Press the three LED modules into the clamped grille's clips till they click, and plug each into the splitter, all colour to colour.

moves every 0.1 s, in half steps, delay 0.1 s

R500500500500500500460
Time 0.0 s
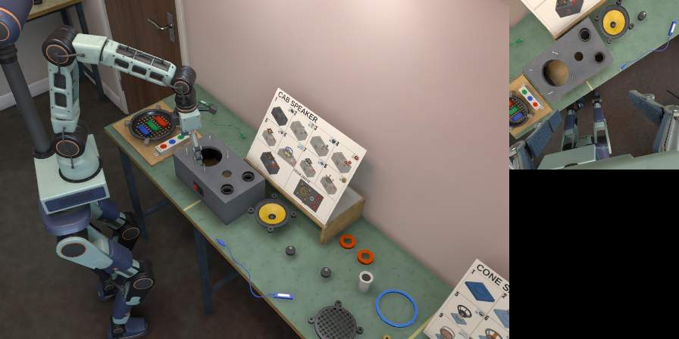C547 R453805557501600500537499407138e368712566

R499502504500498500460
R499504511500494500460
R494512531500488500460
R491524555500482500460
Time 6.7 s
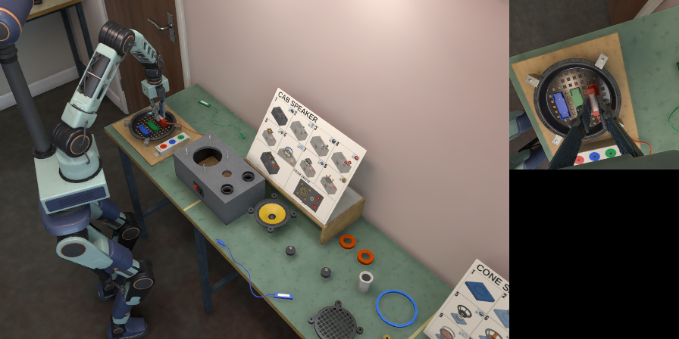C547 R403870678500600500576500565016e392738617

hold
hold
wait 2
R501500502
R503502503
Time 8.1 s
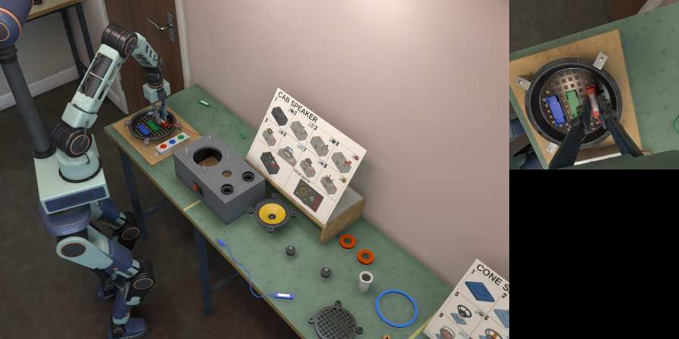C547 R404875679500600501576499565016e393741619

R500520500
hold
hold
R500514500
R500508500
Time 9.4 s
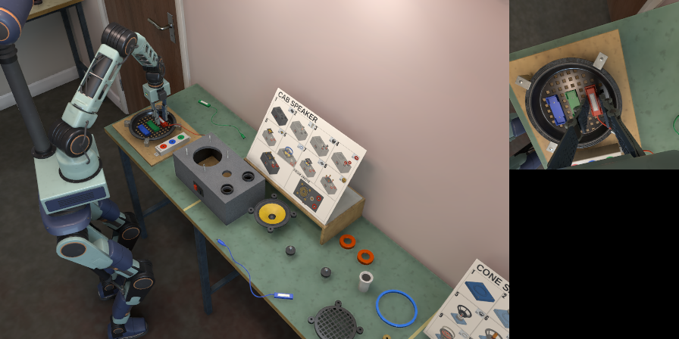C547 R404875679500600501576499565030e393741619

hold
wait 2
R501478502500496500500
R508456506500494500500
R535462529500490500500
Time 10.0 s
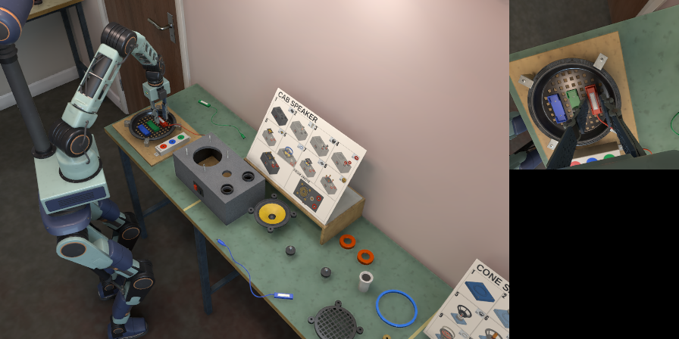C547 R404871679500600501575499566030e393740618

R563482555500486500500
R582498570500488500500
R587504573500488500500
R585506573500488500500
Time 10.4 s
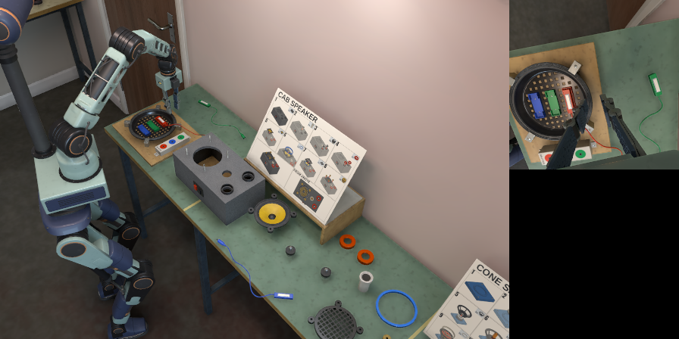C547 R419867691500600500569500572030e398746620

R586508575502488499500
R582508574501486498500
R578506569501486498500
R565508559503490497500
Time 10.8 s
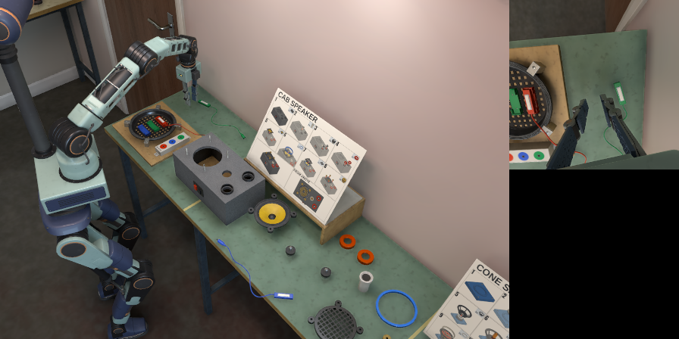C547 R439869708500600500560501580030e406772632

R552512545503492497500
R539512535501494498500
R523514521
R509514510
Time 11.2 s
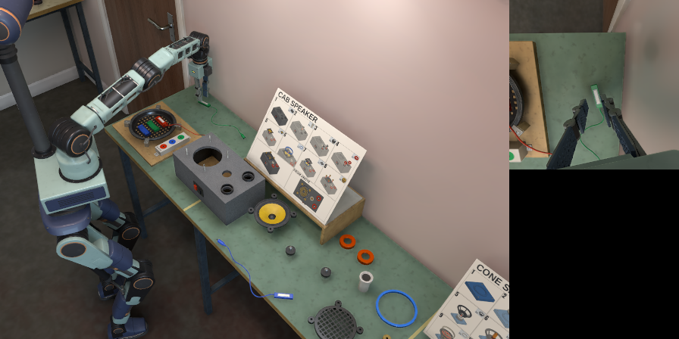C547 R447871715500600500557500582030e404788638

R503506503
R502502501502500499500
hold
hold
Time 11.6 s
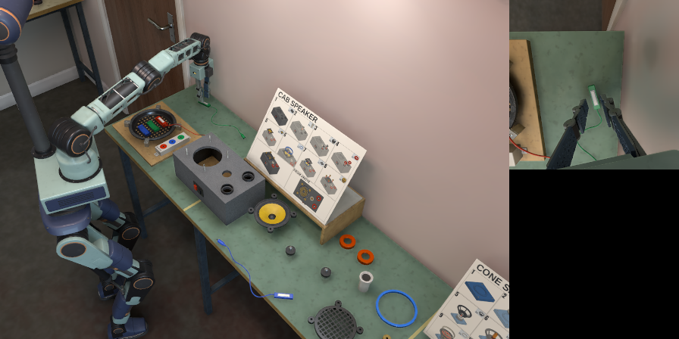C547 R448872715501600501557499582030e404793639

hold
R501514502
R501526502
R499532502
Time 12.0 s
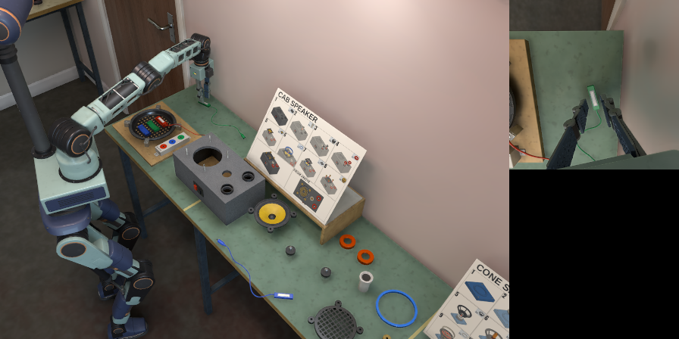C547 R448874715501600501557499582030e404793639

R501524502
R500518500
R500512500
hold
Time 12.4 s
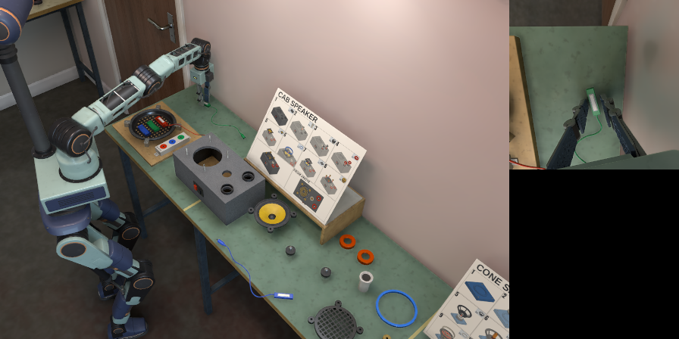C547 R448879716501600501557499582030e403798640

hold
R500500500500500500470
hold
hold
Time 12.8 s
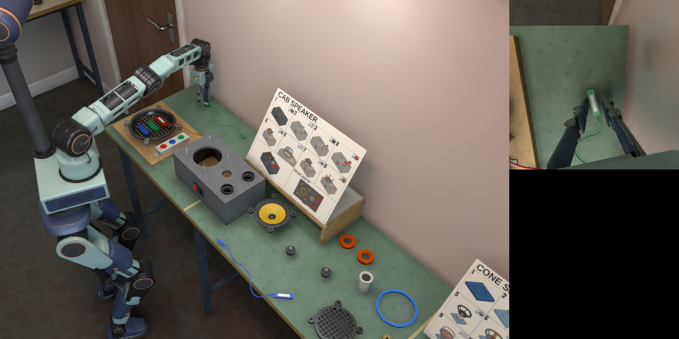C547 R448880715501600501557499582026e403798640

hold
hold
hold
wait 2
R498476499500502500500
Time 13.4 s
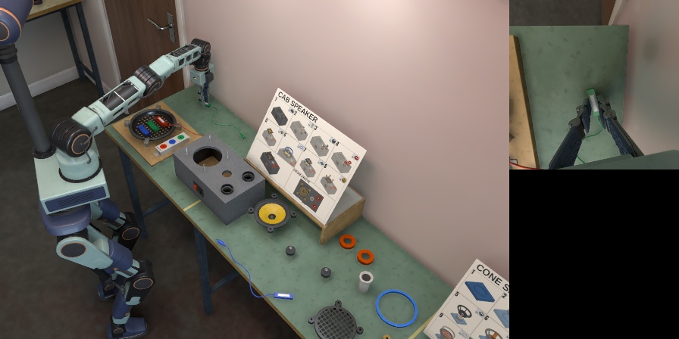C547 R448880716501600501557499582016e403798640

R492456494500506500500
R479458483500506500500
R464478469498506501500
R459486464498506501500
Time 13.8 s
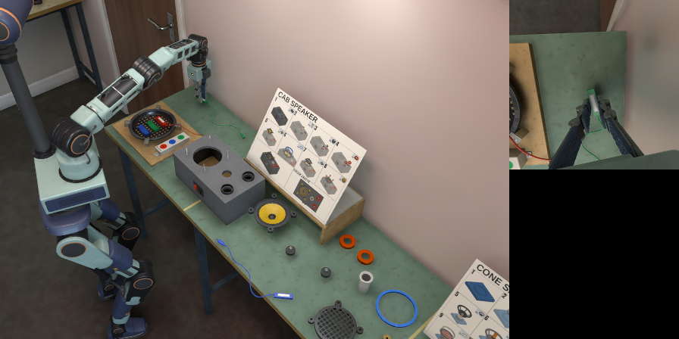C547 R445873713501600501560499580017e405786637

R453486459500506500500
R439486447498506501500
R423484433499508502500
R414484425499510502500
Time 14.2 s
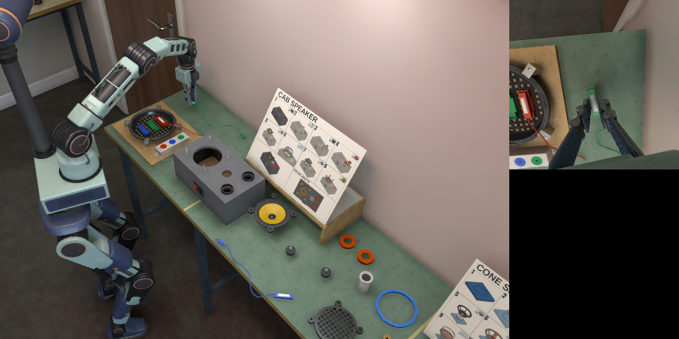C547 R433870703502600501564498577016e405765630

R411486421499510502500
R412488425497510503500
R414488425497510503500
R412488425496510501500
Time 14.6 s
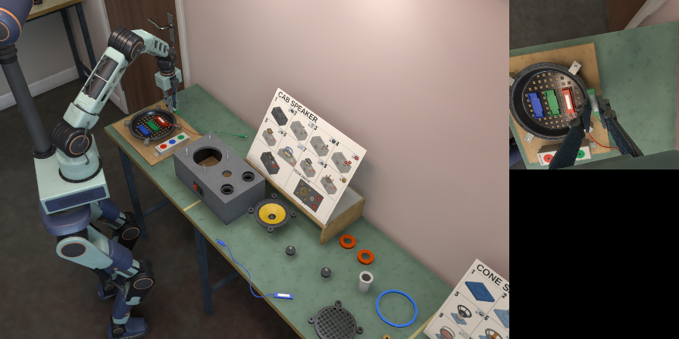C547 R412866685501600501570498571016e395742618

R415492429498508501500
R432510443498510501500
R453526459497510503500
R475532478497506503500
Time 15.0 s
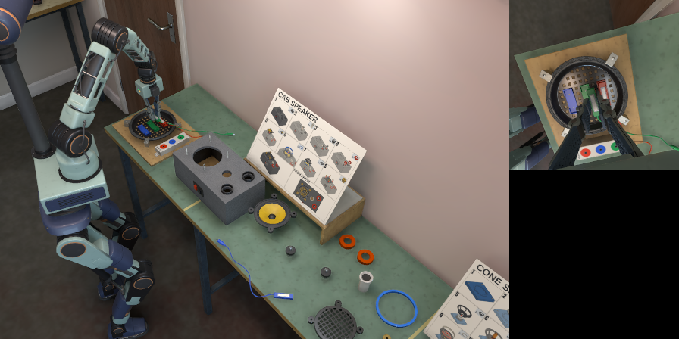C547 R398867673501600501575498566016e388734613

R492526494
hold
hold
hold
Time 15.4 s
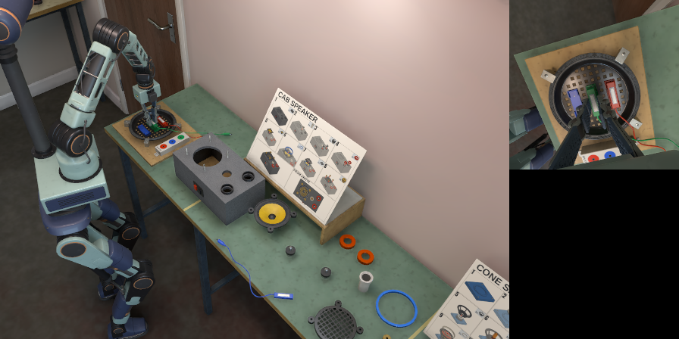C547 R396871672500600500576500565016e388735615

hold
hold
R502506499502500499500
R502510501
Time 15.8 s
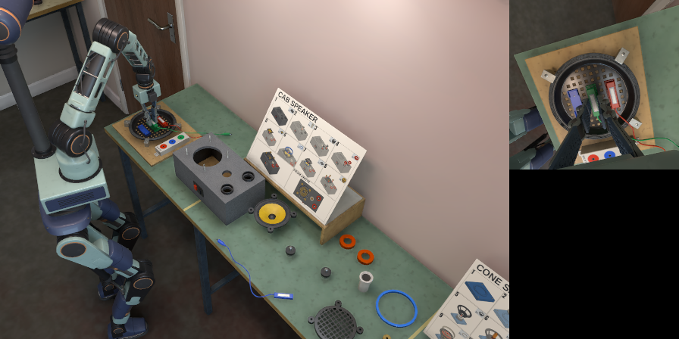C547 R396871672501600500576500565016e388735615

R500512500
R498514501
R498516501
R500516500
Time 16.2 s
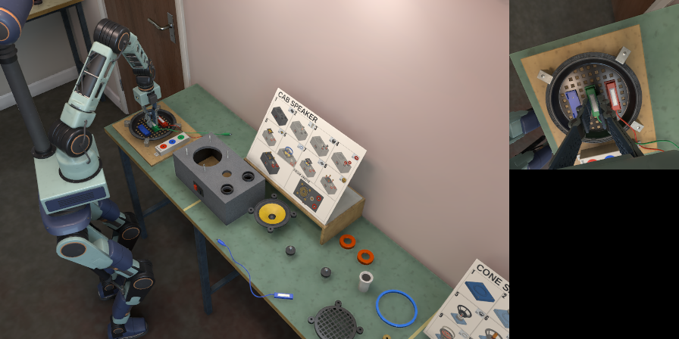C547 R396874672501600501576499565016e388736617

R500516500
R502520499
hold
hold
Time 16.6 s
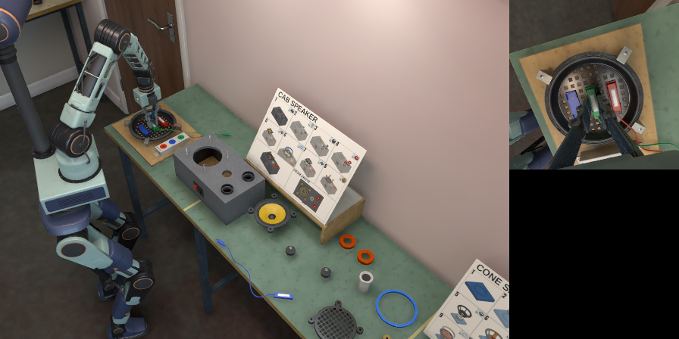C547 R396875672501600501576499565016e389737617

R500516500
R500510500
R500504500
R502500499
R502498499
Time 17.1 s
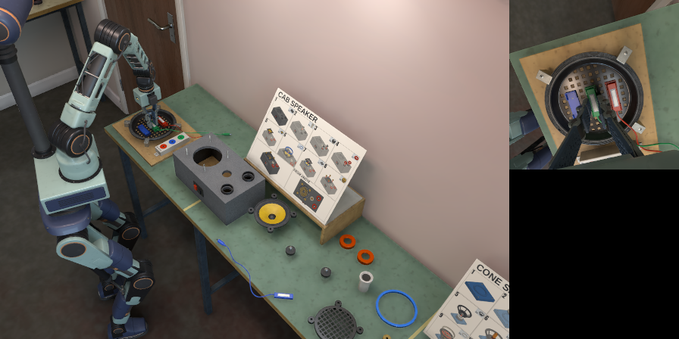C547 R396875672501600501576499565016e389737617

hold
hold
R501500502500500500514
hold
R500502500
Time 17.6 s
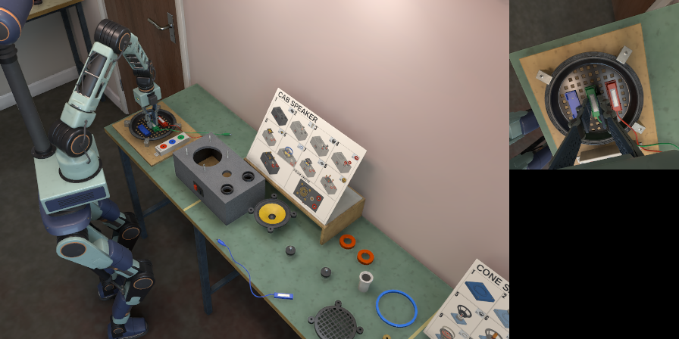C547 R396875672500600501576499565019e389737617

hold
hold
hold
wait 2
R500476500500506500500
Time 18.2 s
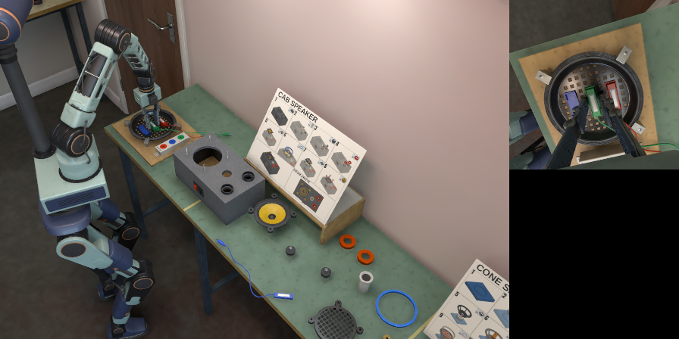C547 R396875672500600501576499565030e389737617

R500452500500512500500
R500438500500522500500
R502436499500530500500
R509430495500534500500
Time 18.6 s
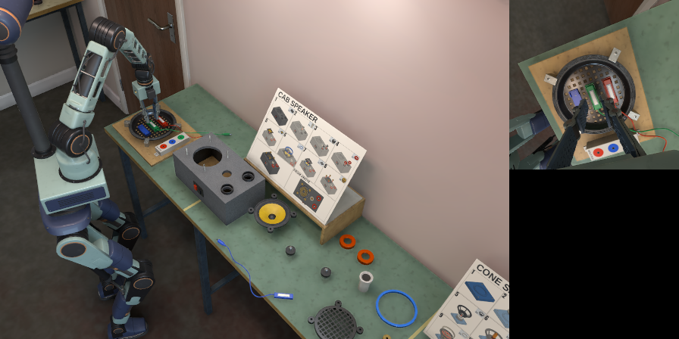C547 R396865672501600501583499555030e386732613

R516426489500536500500
R524418483498538501500
R531410479498540501500
R535408477498538501500
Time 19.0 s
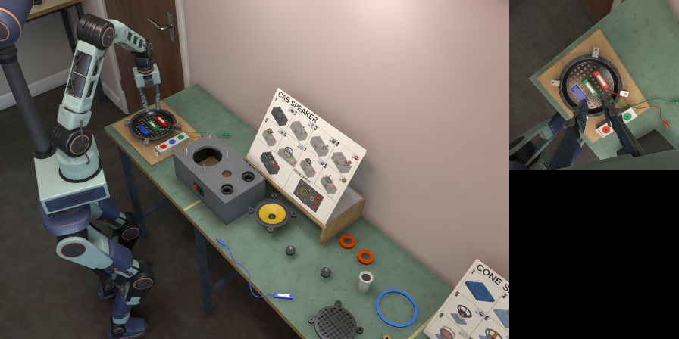C547 R400848669501600501595499530030e381724604

R535412476498536501500
R535416477498538501500
R533418478499538498500
R529428479499534498500
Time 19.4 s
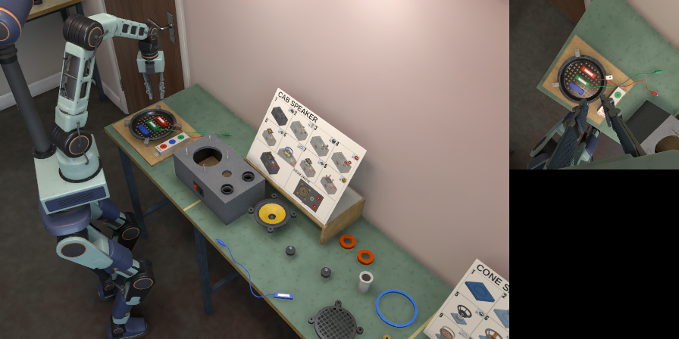C547 R407828664501600501600499501030e375718594

R526438482498530501500
R520456488498522501500
R512474492498514501500
R505488496
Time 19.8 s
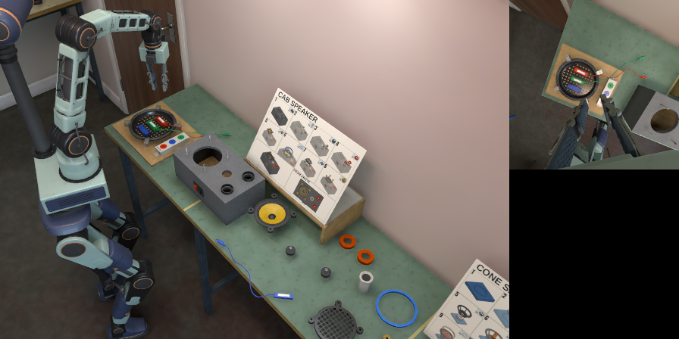C547 R412816660501600500598499481030e371716588

R504498499500502500500
hold
hold
hold
B499497505
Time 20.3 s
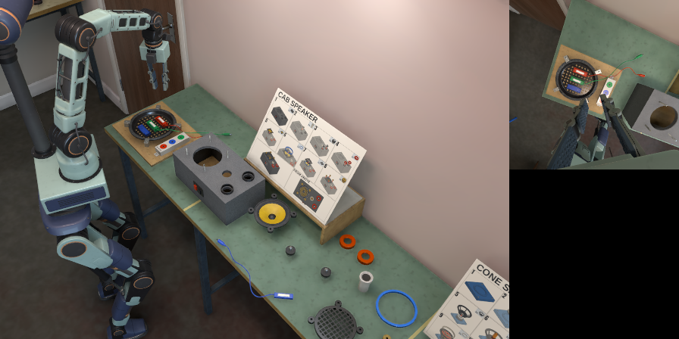C547 R413815660501600500598499480030e371716588

B498492512
B496487521
R499498498 B495481530
B494476538
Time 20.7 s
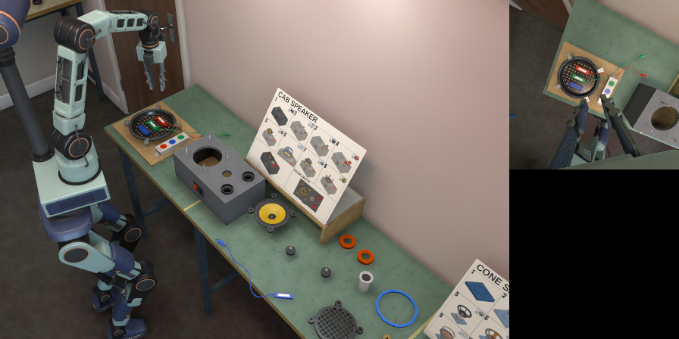C547 R409815659501600500599499484030e371716586

B493472544
B493470549
B492467554
B492464558
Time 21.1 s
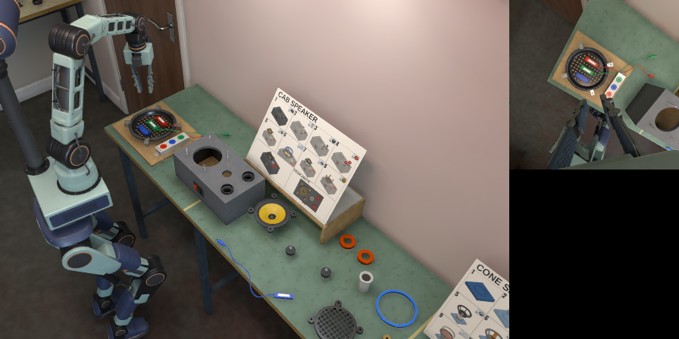C547 R397815654501600500600499498030e369716577

B491463559
B491463559
B492465556
B492466555
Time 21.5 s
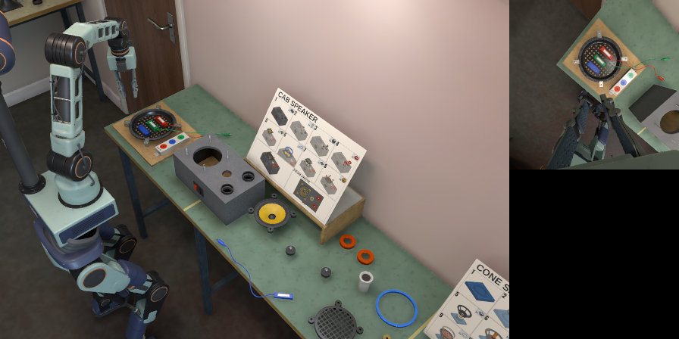C547 R383815646501600500599499516030e369716565

B493468552
B493472545
B494476539
B495481531
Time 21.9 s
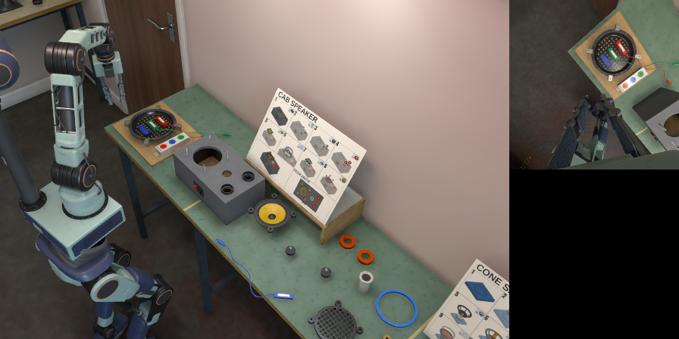C547 R373815637501600501595499530030e371716555

B496485524
B497491515
hold
hold
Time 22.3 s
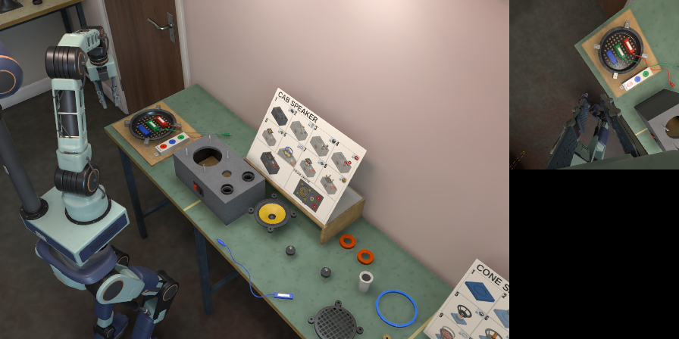C547 R368815633501600501593499536030e373716550

hold
hold
hold
R505502495500504500500
R513504486500508500500
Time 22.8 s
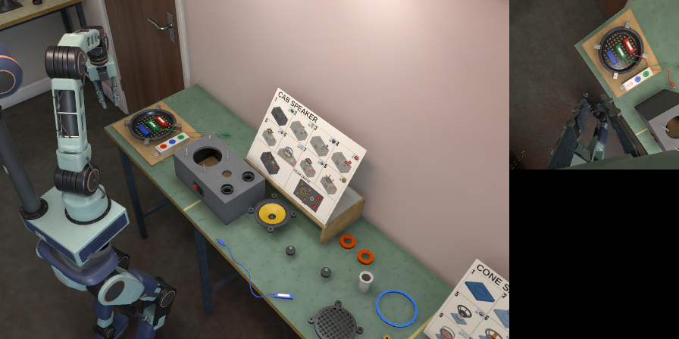C547 R368815633501600501593499536030e373716550

R532510468500512500500
R550516450500514500500
R564520434500520500500
R572522425500526500500
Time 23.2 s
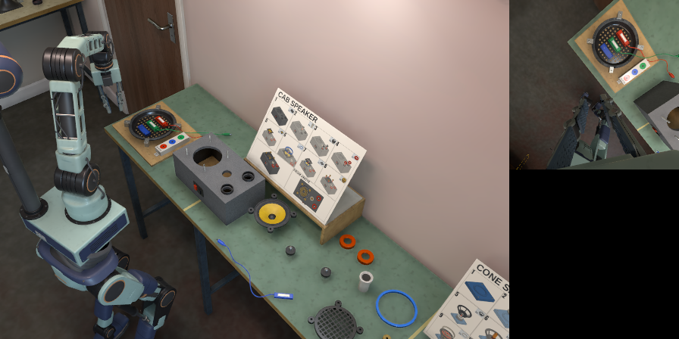C547 R375817626501600501596499528030e373714545

R577524422500528500500
R579526421498528501500
R576524422498528499500
R576524424499528498500
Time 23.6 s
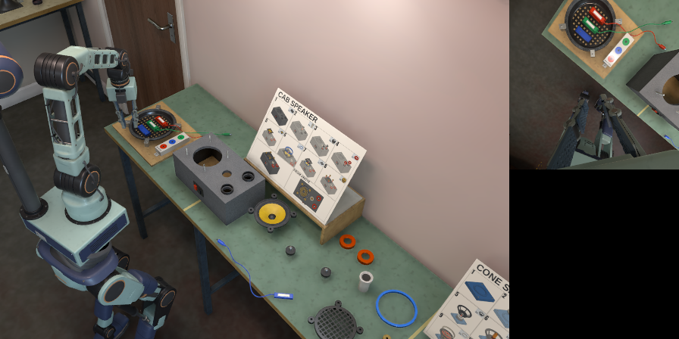C547 R392823609500600501600500508030e372712534

R576524422499526498500
R577526422498528499500
R578526424498528499500
R576524424499528498500
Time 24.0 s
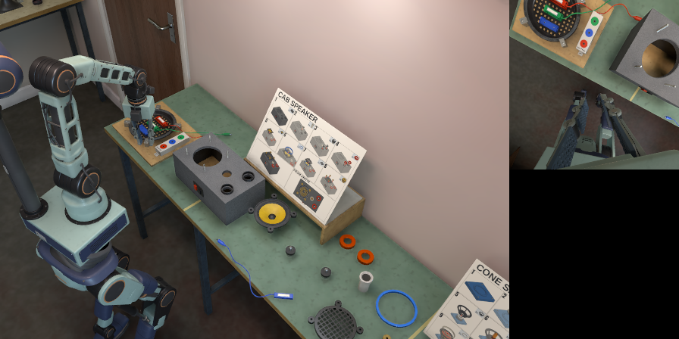C547 R408828592501600501599500487030e372711528

R577526422499528498500
R576526422498528499500
R577526422498528501500
R579526421499528498500
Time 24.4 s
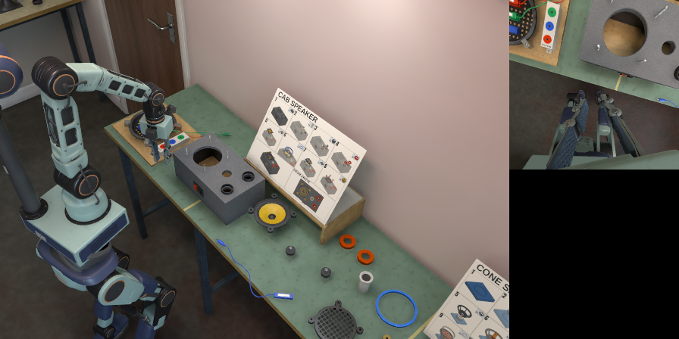C547 R425834575500600500594500466030e374711527

R577526422499528498500
R578526424498526499500
R579524426498526499500
R578524424498528499500
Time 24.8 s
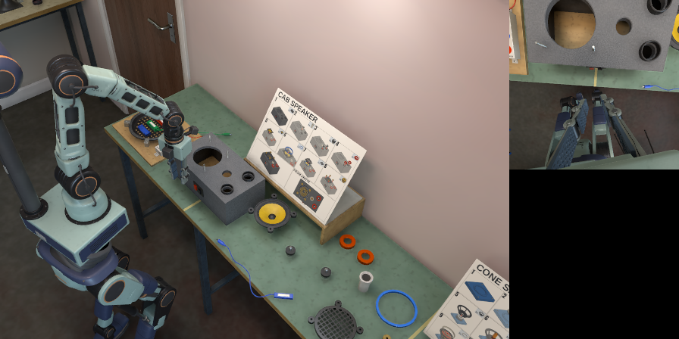C547 R442840557500600500585500448030e382712530

R577526422498528499500
R580526423499528498500
R578526424499528498500
R577526422499528498500
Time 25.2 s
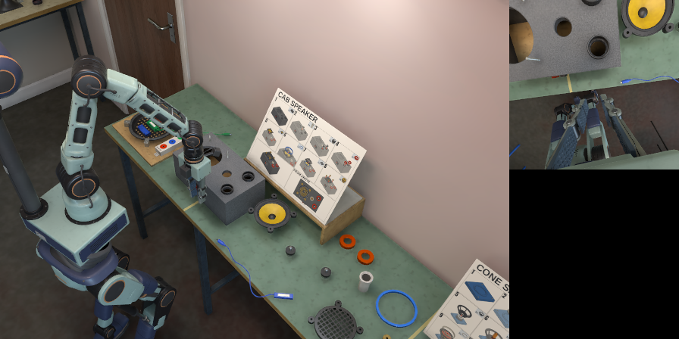C547 R459845540500600500572500431030e395716534

R578526424499528498500
R580526423499528498500
R578526424498528499500
R577526422498528499500
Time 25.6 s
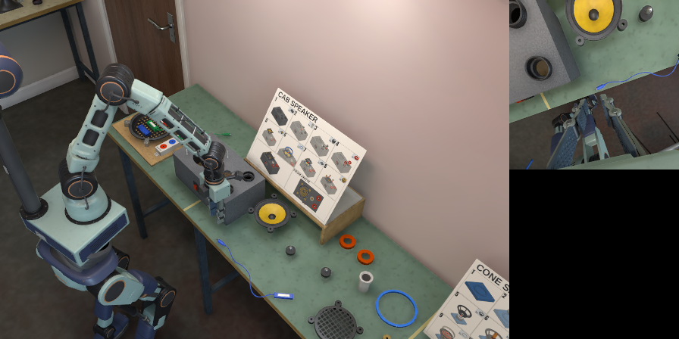C547 R476851523500600500556500417030e412723534

R579526421499528498500
R578526424499526498500
R578526424499528498500
R578526424499528498500
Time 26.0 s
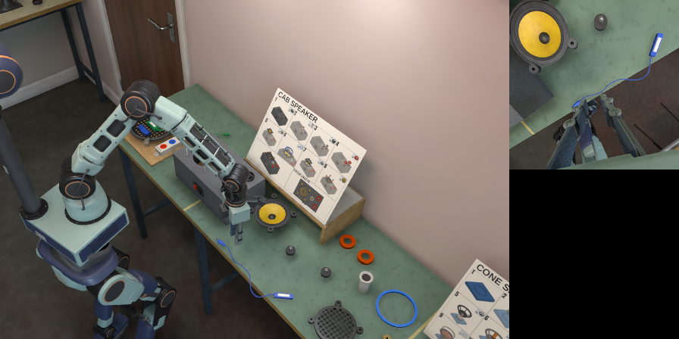C547 R493857506499600499538500407030e428734530

R578526424499528498500
R577526422499528496500
R577526422499528496500
R579526421498528499500
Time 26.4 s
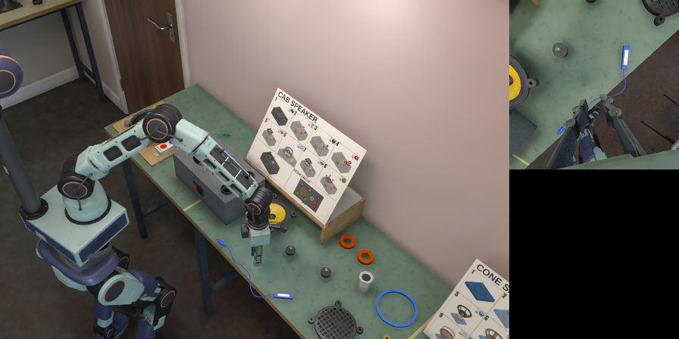C547 R510862489499600499517500401030e442748522

R576526424499526498500
R569526430499524498500
R553524445499518498500
R536524467499512498500
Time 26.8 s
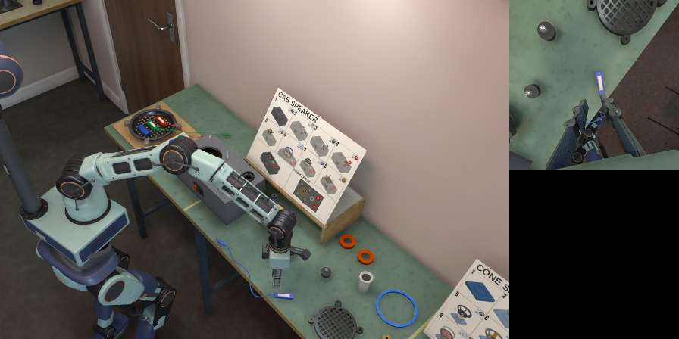C547 R526868472499600499497499400030e452769510

R520518484499506496500
R507512494
R502504501
hold
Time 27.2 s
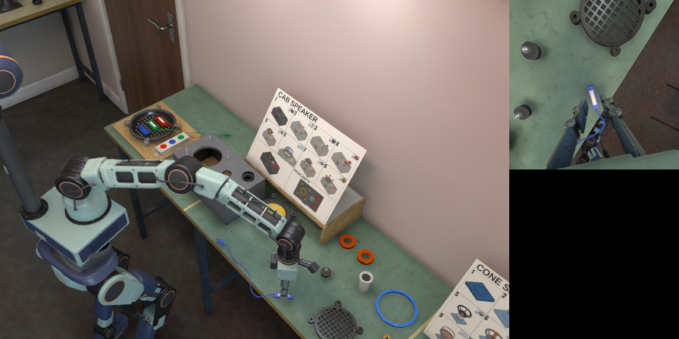C547 R530872467499600499491499400030e454779504

hold
R500500500
hold
hold
R500514500
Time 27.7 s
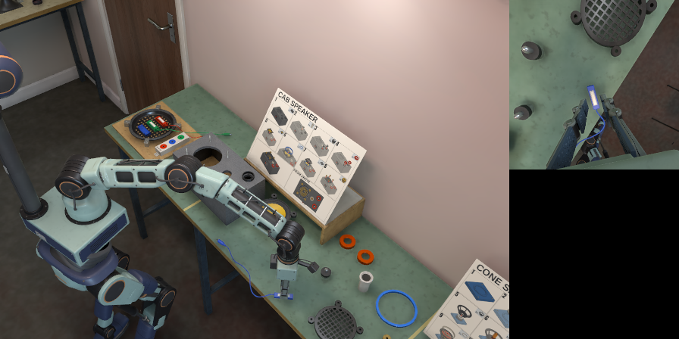C547 R531872467500600499492499400030e454778505

R501528502502500499500
R501532502
R500528500
R500520500
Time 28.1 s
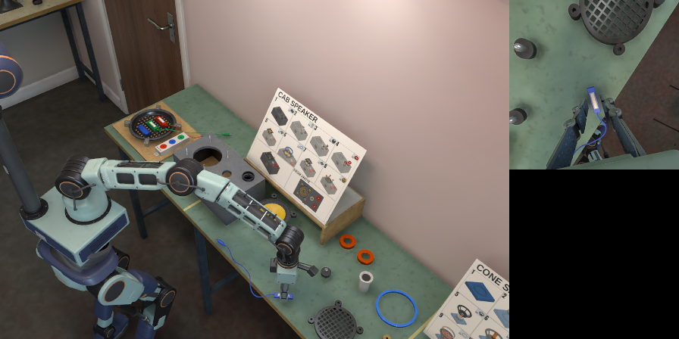C547 R531878468500600500492500400030e455782504

R500512500
hold
hold
R500500500500500500470
hold
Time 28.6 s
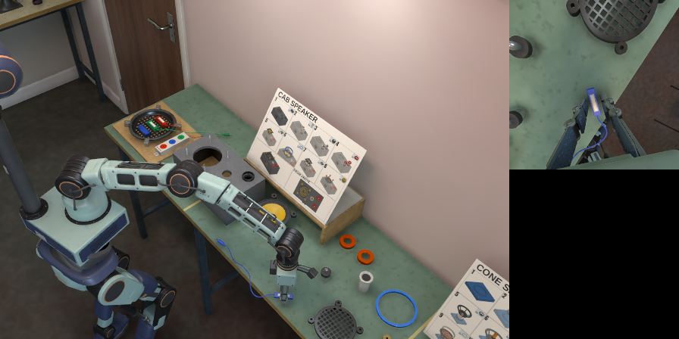C547 R531880468500600500492500400030e455783504

hold
hold
hold
hold
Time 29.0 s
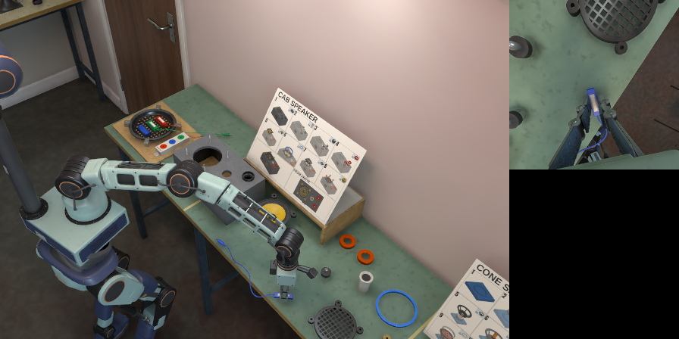C547 R531880468500600500492500400016e455783504

hold
hold
R498476501
R495448504500498500500
R487420512500490500500e486438525
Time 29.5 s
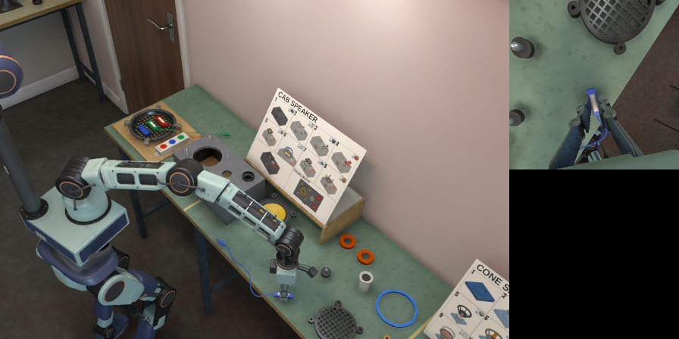C547 R530876468500600500492500400016e455781504

R479404521500480500500
R475396528500474500500
R469394530501472502500
R464398533501472502500
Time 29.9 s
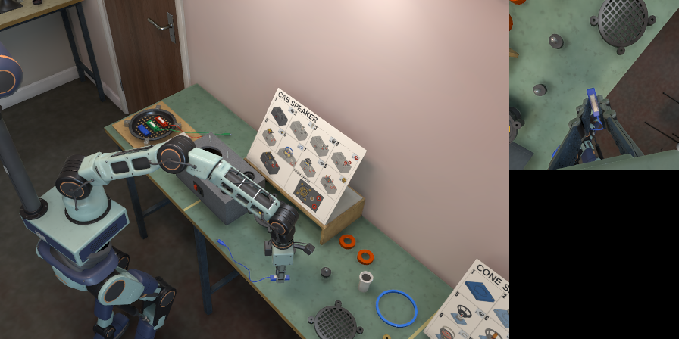C547 R526855472502600499507499400016e450764510

R459402539501472502500
R454404544501472502500
R453410547501474502500
R450412550501476502500
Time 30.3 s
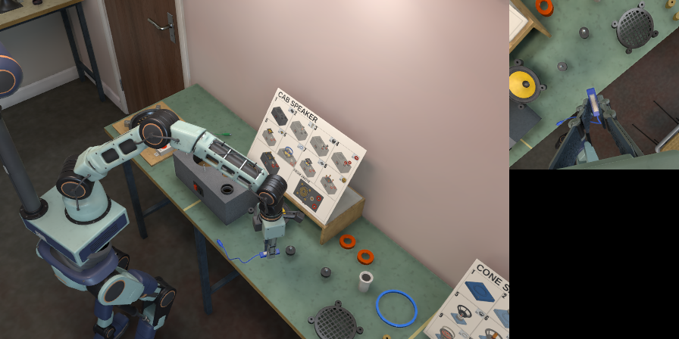C547 R516834481502600500528499404016e440746516

R448414550501478502500
R450412550501478502500
R451412547501476502500
R458406543501474502500
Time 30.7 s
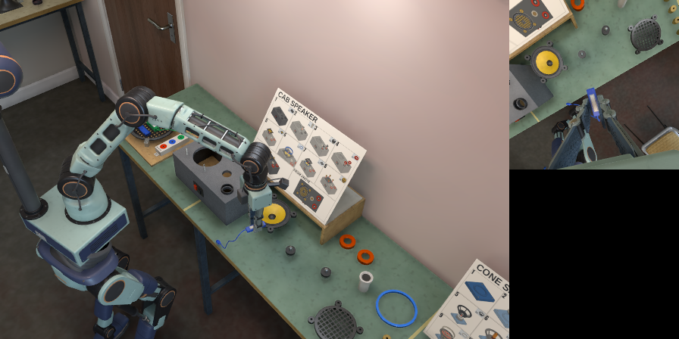C547 R504812493502600500546499411016e421728523

R464400535501474502500
R476394524501470502500
R485394519501466502500
R481398528501464502500
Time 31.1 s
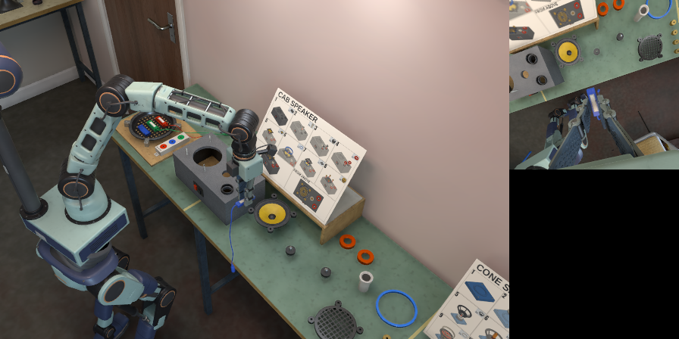C547 R498793499501600500563499422016e413723523

R469410544501464502500
R454426563501466502500
R443444579501470502500
R439464584500474500500
